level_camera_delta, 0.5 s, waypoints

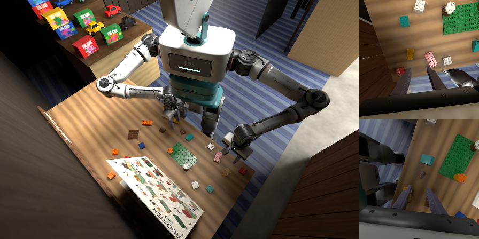R -66 877 536, 5 100 -4, -51 -1 -86, 52. L 226 855 312, 0 100 0, -68 0 74, 52. Base. Camera 938, -4 84 54, 100 4 0

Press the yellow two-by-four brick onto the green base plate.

R486504558504492506500 L500500500 B500500500
